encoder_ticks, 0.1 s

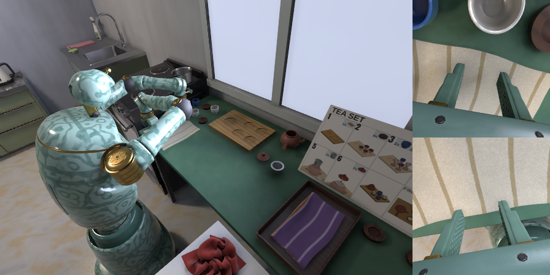R joints 118 -7 -97 97 -112 97 -104, 406 109 823, 1 1 -100, -4 -100 -1, 46. L joints 115 20 -99 77 129 -102 87, 619 96 823, 0 -1 -100, -3 -100 1, 44. Torso joints 150. Base. Camera 50 -822 1519, 47 61 -64, 73 -68 -12
3390,1974,947,3153,779,3149,860,46,3358,2272,919,2924,3521,890,3033,44,150,0,0,2048

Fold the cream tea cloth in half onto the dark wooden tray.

3373,1975,930,3157,766,3132,871,46,3340,2269,916,2919,3500,907,3030,44,150,0,0,2048
